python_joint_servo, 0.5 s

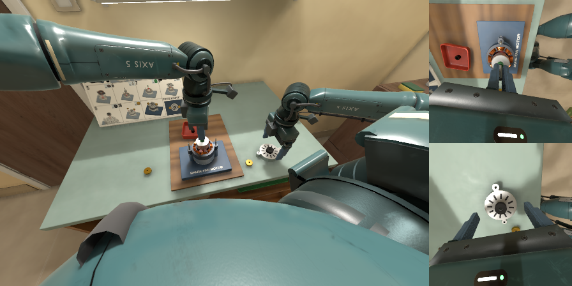R joints 105 98 -118 129 -101 81 -41, 290 -400 55, 1 -1 -100, -96 29 -1, 98. L joints 112 -15 -108 74 -63 74 142, 386 -156 156, 0 0 -100, -87 49 0, 7. Torso joints 377. Base. Head -29 50. Camera 97 -38 481, 56 -32 -76, -49 -87 0
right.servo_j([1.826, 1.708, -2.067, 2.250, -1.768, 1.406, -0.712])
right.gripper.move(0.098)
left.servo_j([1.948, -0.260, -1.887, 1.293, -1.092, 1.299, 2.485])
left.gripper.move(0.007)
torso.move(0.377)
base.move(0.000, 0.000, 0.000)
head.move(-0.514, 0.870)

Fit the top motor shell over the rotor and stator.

left.servo_j([1.934, -0.261, -1.901, 1.302, -1.103, 1.280, 2.491])
left.gripper.move(0.000)
head.move(-0.513, 0.869)
